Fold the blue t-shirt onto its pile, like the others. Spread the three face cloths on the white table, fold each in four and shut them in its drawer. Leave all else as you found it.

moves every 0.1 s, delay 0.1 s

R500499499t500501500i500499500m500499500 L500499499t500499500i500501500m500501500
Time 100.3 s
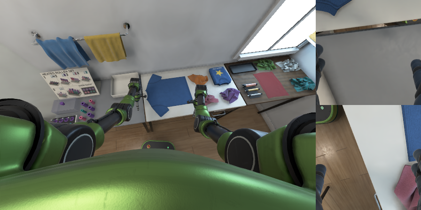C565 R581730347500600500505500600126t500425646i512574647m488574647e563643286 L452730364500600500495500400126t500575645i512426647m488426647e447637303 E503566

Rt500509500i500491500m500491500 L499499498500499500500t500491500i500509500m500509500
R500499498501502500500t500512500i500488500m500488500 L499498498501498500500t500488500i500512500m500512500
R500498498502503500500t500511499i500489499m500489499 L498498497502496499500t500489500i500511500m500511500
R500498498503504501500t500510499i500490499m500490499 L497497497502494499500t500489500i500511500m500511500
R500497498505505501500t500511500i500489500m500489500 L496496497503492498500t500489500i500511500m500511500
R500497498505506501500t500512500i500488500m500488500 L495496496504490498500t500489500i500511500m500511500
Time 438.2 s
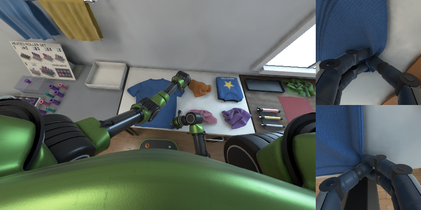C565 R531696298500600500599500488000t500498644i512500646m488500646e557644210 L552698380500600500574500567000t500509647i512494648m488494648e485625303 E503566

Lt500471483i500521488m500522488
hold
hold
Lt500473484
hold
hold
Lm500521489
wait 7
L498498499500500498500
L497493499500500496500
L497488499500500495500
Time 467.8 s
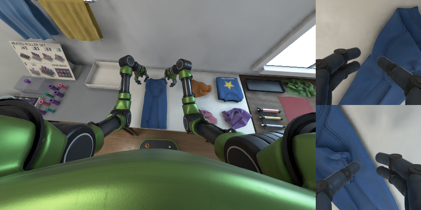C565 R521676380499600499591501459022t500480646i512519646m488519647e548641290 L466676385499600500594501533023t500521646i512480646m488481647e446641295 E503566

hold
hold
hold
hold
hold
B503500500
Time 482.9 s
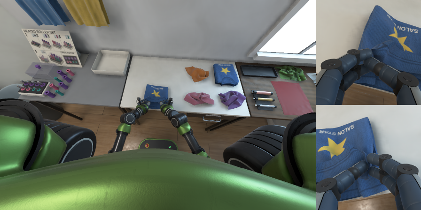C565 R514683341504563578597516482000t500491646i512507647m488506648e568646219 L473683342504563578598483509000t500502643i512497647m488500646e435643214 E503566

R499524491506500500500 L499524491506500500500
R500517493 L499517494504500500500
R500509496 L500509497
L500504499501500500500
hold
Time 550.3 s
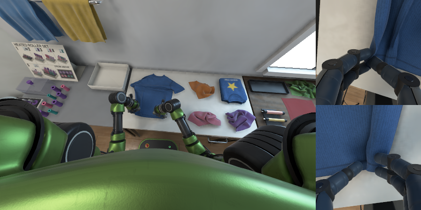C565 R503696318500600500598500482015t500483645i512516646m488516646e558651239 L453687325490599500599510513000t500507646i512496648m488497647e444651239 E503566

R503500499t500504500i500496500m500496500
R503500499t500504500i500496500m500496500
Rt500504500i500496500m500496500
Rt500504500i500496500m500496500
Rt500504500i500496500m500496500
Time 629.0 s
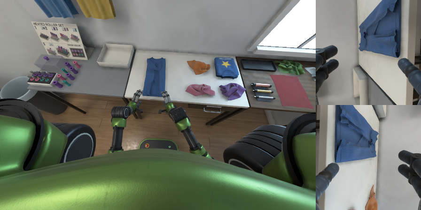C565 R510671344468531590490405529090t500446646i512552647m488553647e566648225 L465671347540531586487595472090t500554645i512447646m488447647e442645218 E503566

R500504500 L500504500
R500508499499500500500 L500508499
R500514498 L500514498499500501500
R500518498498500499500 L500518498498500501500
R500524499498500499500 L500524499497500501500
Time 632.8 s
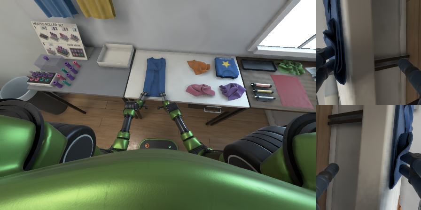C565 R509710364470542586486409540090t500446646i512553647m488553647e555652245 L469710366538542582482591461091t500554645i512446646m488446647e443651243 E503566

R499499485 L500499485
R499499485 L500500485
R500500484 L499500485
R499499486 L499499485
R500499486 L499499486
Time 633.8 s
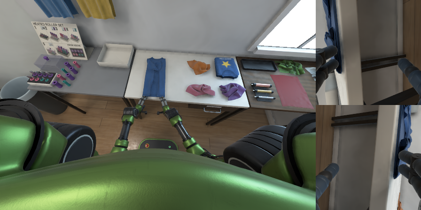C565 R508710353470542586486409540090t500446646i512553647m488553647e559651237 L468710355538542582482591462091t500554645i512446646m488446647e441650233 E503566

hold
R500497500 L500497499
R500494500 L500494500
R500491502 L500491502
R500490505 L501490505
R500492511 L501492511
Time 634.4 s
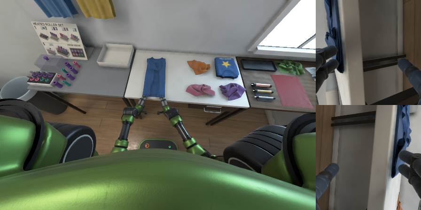C565 R508709353470542586486409540090t500446646i512553647m488553647e559651236 L468709355538542582482591461091t500554645i512446646m488446647e441650232 E503566

R501496516 L501496517
R501499522 L501498523
R502499526 L501499526
R501500524 L501500523
R501501519 L501502518
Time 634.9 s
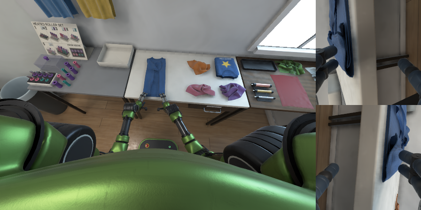C565 R508707361470542586486409540090t500446646i512553647m488553647e556652242 L468707363538542582483591462091t500554645i512446646m488446647e442651240 E503566

R501505512 L501506512
R501510507 L501509508
R500511504 L500510504
R500509502 L500509502
R500505501 L500505501
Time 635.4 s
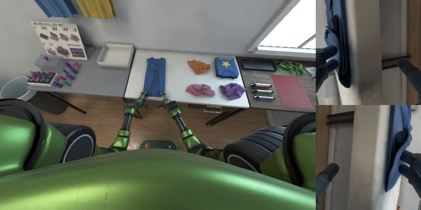C565 R509710367470542586487409540090t500446646i512553647m488553647e554652248 L469710369538542582483591462091t500554645i512446646m488446647e443652246 E503566

R501502500
hold
Rm500499500 Li500502501m500502500
Ri500499500
Lm500503500
Rm500498500 Li500503500
R500500499 L500500498
R500500497i500498500 L500500497i500504500m500503500
R499500494i500497500m500497500 L500500494
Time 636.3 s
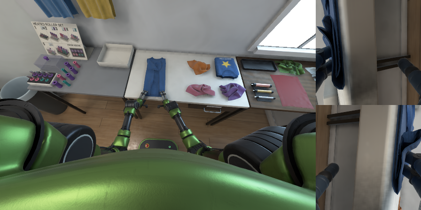C565 R509711368470542586486409540091t500446646i512555647m488554647e553652249 L469711370538542582483591462092t500554645i512445646m488446646e443652247 E503566

R499499490 L500500490
R500499487 L500500487m500504500
R500500485 L499501485
R499500485i500497500 L499501484
R499500485 L499501484i500504501
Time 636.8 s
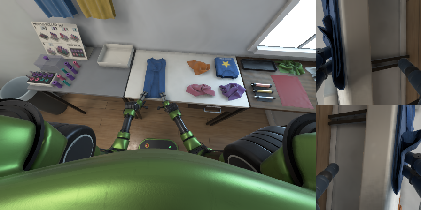C565 R509711364470542586486409540091t500446646i512554647m488554646e555652245 L469711366538542582483591462091t500554645i512446646m488446646e443651243 E503566

R499500486 L500501484
R499500486i500497500 L500500485i500505501m500504501
R499500485 L499500485
R499500485m500497501 L499501485
R500500487 L499501486
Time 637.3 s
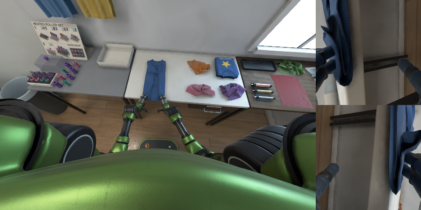C565 R508711357470542586487409540091t500446646i512554646m488554646e557652240 L468711360538542582483591462091t500554645i512446647m488446647e442651237 E503566

R500500489 L500501488
R500500493 L500501491i500505500
Ri500497500m500497500
R500500498
hold
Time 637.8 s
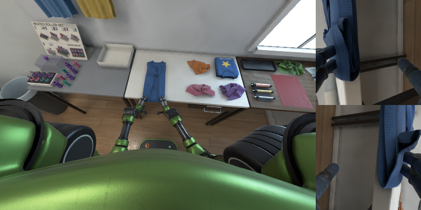C565 R508711354470542586487409540090t500446646i512553646m488553647e559651237 L468711356538542583483591462091t500554645i512447647m488447647e441650233 E503566

hold
Ri500497501
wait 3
R500498499t500504500i500494500m500494500 L500499498t500494500i500507500m500507500
R500496499501500500500i500495500m500495500 L500497497501501500500i500505500m500505500
R499493498502500501500t500504500m500495500 L500494497502500499500t500494500i500505500m500505500
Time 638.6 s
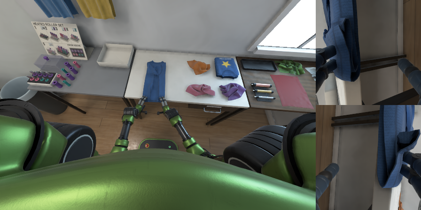C565 R508711353470542586487409540089t500447646i512553647m488553647e559651237 L468711356538542582483591462089t500553645i512447647m488447647e442650233 E503566

R499491498504500501500t500504500i500495500m500495500 L501492497504500498500t500494500i500505500m500505500
R499489498506500502500t500504500i500495500m500495500 L501489498505500498500t500494500i500505500m500505500
R499489499507500502500t500504500i500495500m500495500 L501489499506500497500t500495500i500505500m500505500
R498489500508500503500t500504500i500495500m500495500 L502489499507500497500t500495500i500505500m500505500
R497489500508500503500t500504500i500495500m500495500 L503490499508500496500t500495500i500505500m500505500
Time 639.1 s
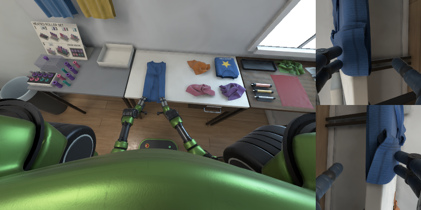C565 R508707353470536588488407534076t500453646i512546647m488546647e560651235 L468707355539536585485593467072t500544645i512454646m488454647e441649230 E503566

R497490500508500503500t500505500i500495500m500495500 L504490500508500496500t500495500i500505500m500505500
R496491500508500503500t500505500i500495500m500495500 L504491500508500496500t500495500i500505500m500505500
R496493500507500502500t500505500i500495500m500495500 L504493500507500497500t500495500i500505500m500505500
R497495500505500502500t500505500i500495500m500495500 L503495500505500498500t500495500i500505500m500505500
Rt500505500i500495500m500495500 Lt500495500i500505500m500505500
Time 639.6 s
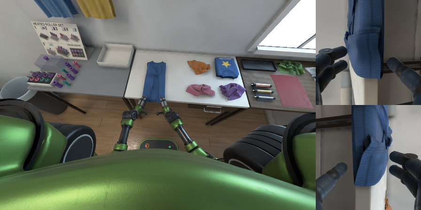C565 R506703353468524592493403522062t500460646i512539647m488538647e562650233 L470703355541524588490597479058t500536645i512461646m488461647e441648227 E503566

Rt500505500i500495500m500495500 Lt500495500i500505500m500505500
Rt500505500i500495500m500495500 L500499499t500495500i500505500m500505500
Rt500505500i500495500m500495500 Lt500495500i500505500m500505500
Rt500505500i500495500m500495500 Lt500495500i500505500m500505500
Rt500506500i500495500m500495500 Lt500495500i500505500m500505500
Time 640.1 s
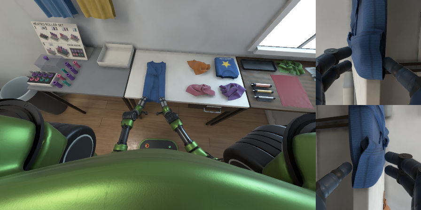C565 R506702353468521592493402520047t500467646i512532647m488531647e562650232 L470702355541521589491598481044t500529645i512468647m488468647e441648227 E503566

Rt500506500i500495500m500495500 Lt500495500i500505500m500505500
Rt500506500i500495500m500495500 Lt500495500i500505500m500505500
Rt500506500i500495500m500495500 Lt500495500i500505500m500505500
Rt500506500i500495500m500495500 Lt500495500i500505500m500505500
Rt500506500i500495500m500495500 Lt500495500i500505500m500505500
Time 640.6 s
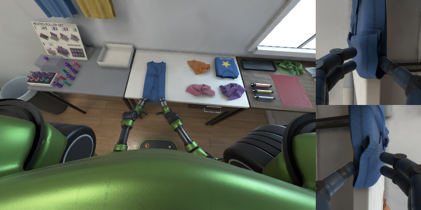C565 R506702353468521592493402520031t500476646i512524647m488524647e562650232 L470702355541521589491598481029t500522645i512476647m488476647e441648227 E503566

Rt500506500i500495500m500495500 Lt500495500i500505500m500505500
R500499500t500506500i500495500m500495500 Lt500495500i500505500m500505500
Rt500506500i500495500m500495500 Lt500495500i500505500m500505500
Rt500506500i500495500m500495500 Lt500495500i500505500m500505500
R500498501501500500500t500507499i500495500m500495500 Lt500495500i500505500m500505500
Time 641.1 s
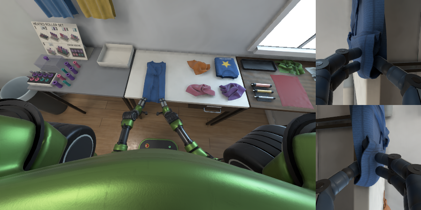C565 R506702353468522592493402521017t500483646i512517647m488517647e562650232 L470702355541521589491598481014t500514645i512483647m488483647e441648227 E503566

Rt500507499i500495500m500495500 Lt500495500i500505500m500505500
Rt500507499i500494500m500495500 Lt500495500i500505500m500505500
Rt500506500i500494500m500494500 Lt500495500i500505500m500506500
Rt500506499i500494499m500494499 Lt500495500i500506500m500506500
Rt500507499i500493499m500493499 Lt500494499i500506499m500507499
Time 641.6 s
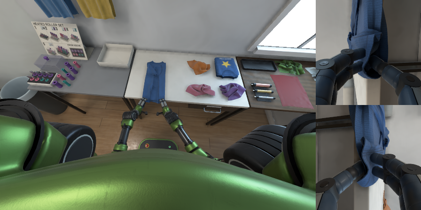C565 R506702353468521592493402520005t500489646i512511647m488511648e562650232 L470702355541521589491598481002t500508646i512489647m488488647e441648227 E503566

Rt500508499i500493499m500492499 Lt500498499i500507499m500508499
Rt500508499i500493499m500497499 Li500508499m500504499
Rt500509496i500493497m500492497 L501501501
Rt500519490i500485493m500483493 Li500509498m500503498
Rt500527484i500478489m500476489 Lt500487494i500510495m500512495
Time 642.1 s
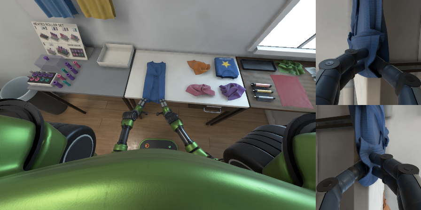C565 R506702353468521592493402520002t500490647i512509648m488510648e562650232 L470702356541521589491598481001t500510647i512493649m488490648e441648227 E503566

Rt500529483i500476488m500475488 Lt500478488i500516491m500519491
Lt500471483i500522487m500524488
Rm500475488 Li500522488
Lt500473484
L500501501500500500500
R500499502 L500499499
R500496500500502500500 L501496498500499500500
R500491497499503500500 L501491495499497500500
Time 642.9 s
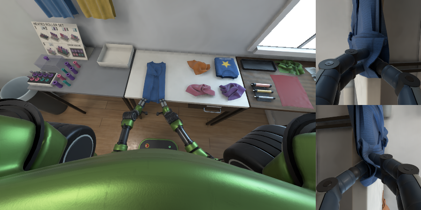C565 R506701353468521593493402520000t500493646i512508648m488509648e562650232 L470702355541521589491598481000t500507646i512493647m488492647e441648227 E503566

R500487494498503500500 L501486493499497501500
R501484491497502499500t500526485i500477489m500478489 L501483491497498501500
R502482490496501498500t500520490i500482492m500483492 L501482490496499502500
R503481489495500498500t500514493i500487494m500488494 L502480489496500502500
R503480489495500499500 L502480489495500502500
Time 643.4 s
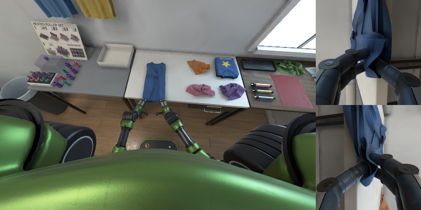C565 R506695350472525593492403524000t500493646i512508648m488508648e564650230 L471695352538525589490597477000t500507646i512494647m488493647e439647223 E503566

R503482490496500499500 L502483490496500502500
R502486492497500499500 L502486493497500502500
R501491495498500499500 L501491495498500501500
R501496497
Ri500486494
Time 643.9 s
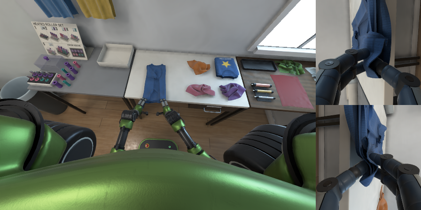C565 R507689346472531591491405529000t500493646i512509648m488508648e566649228 L472689348537531588488595472000t500507646i512494647m488493647e437646220 E503566

L500499500
hold
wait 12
R500499498497500499500 L500499497498500501500
R499498495495500499500 L499499495495500502500
R499497492492500498500 L499498492492500504500
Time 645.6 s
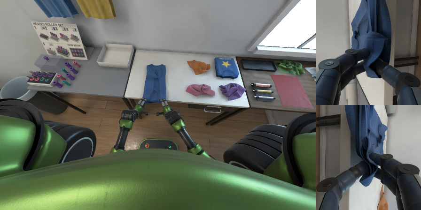C565 R507689346472533590490406531000t500493646i512509648m488508648e566649227 L472689348537533587487595470000t500507646i512494647m488493647e437646220 E503566

R499497490489500497500 L499497491489500505500
R499496490487500496500 L499496490488500505500
R499496490487500496500 L499496490488500505500
R499497490487500495500 L499496489488500505500
R499497489487500496500 L499497489487500505500
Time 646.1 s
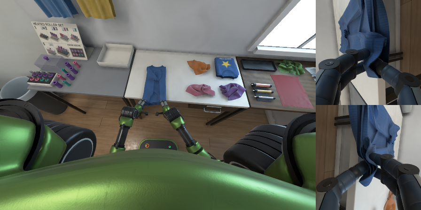C565 R507688341474549583486413547000t500493646i512509648m488508648e565650230 L471688343534549580481587455000t500507646i512494647m488493647e437646222 E503566

R499497491489500496500 L499497491489500505500
R499497493492500497500 L500498493492500504500
R499498496495500498500m500488495 L500499496495500502500
L500499498
hold
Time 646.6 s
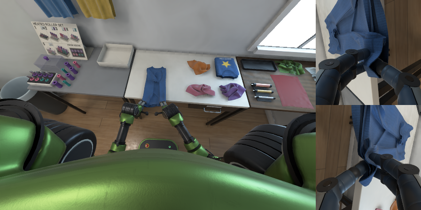C565 R506687338477561575482421559000t500493646i512509648m488508648e562651234 L471688340531562572476579443000t500507646i512494647m488493647e437648226 E503566

R500500499
hold
hold
hold
L500499499
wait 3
R501497499 L500497499
R501492499e500492499 L500492499e500492499
R500483499e500483499 L500484499e500483499
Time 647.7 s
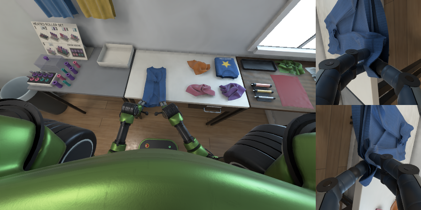C565 R506687338477562575482421559000t500493646i512509648m488508648e562651235 L471687340531562572476579443000t500507646i512494647m488493647e437648226 E503566

R500475499e500476500 L500475499e500476500
R500469499e500475500 L500469499e500475500
R500469499e500475500 L500469499e500475500
R500472499e500475500 L500472499e500475500
R500475500e500475500 L500474499e500475500
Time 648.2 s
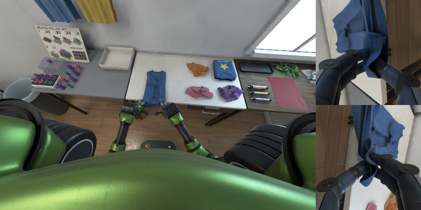C565 R506686338477562575482421559000t500493646i512509648m488508648e562651235 L471686340531562572476579443000t500507646i512494647m488493647e437648227 E503566

R500475500e500475500 L500475500e500475500
R500475499e500475500 L500475500e500475500
R501478499e501475499 L500479499e500475499
R501486499e501479498 L500486499e499479499
hold
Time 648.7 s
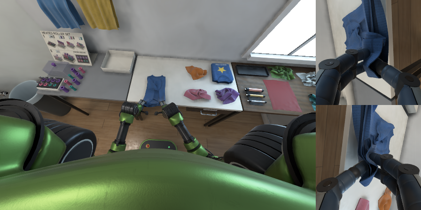C565 R506686338477562575482421559000t500493646i512509648m488508648e562651235 L471686340531562572476579443000t500507646i512494647m488493647e437648227 E503566

R500498499
hold
hold
hold
hold
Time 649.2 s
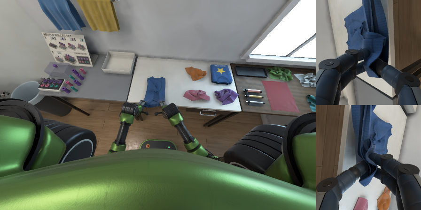C565 R506687338477562575482421559000t500493646i512509648m488508648e562651235 L471688340531562572476579443000t500507646i512494647m488493647e437648226 E503566

B502500500
B510500500
B521500500
B531500500
B540500500
L500501504 B548500500
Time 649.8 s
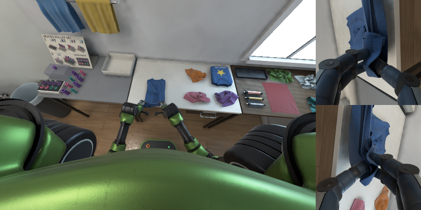C565 R506687339477561576482421558000t500493646i512509648m488508648e562651237 L471687341531561573476579443000t500507646i512494647m488493647e437648229 E503566

B554500500
B557500500
B559500500
B559499500
B556499499
